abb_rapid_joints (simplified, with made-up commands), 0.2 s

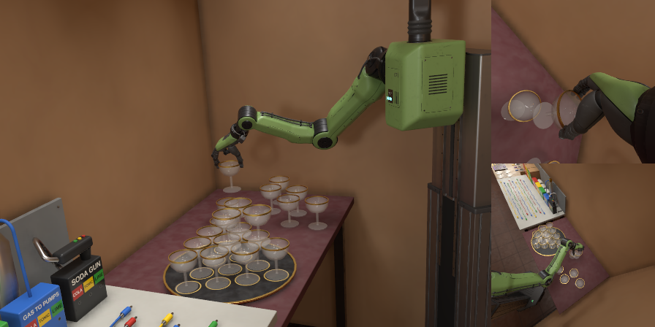R joints 26 33 87 -86 17, 552 -480 237, -18 -30 -94, 86 -51 0, 76, tips 15 1 125, 24 92 126, 6 93 126, -10 43 56. Torso joints 821. Base. Camera 829 1385 774, -17 -95 -28, -98 20 -8
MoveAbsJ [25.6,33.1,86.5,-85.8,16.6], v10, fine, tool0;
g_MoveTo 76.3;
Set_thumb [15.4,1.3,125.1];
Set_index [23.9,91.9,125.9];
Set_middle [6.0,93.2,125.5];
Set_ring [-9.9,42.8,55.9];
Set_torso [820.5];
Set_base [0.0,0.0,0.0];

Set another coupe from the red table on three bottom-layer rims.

MoveAbsJ [27.0,28.4,88.3,-84.4,8.6], v300, fine, tool0;
g_MoveTo 61.2;
Set_thumb [15.2,17.3,125.8];
Set_index [22.7,84.2,125.9];
Set_middle [6.1,82.7,124.3];
Set_ring [-9.9,42.4,56.1];
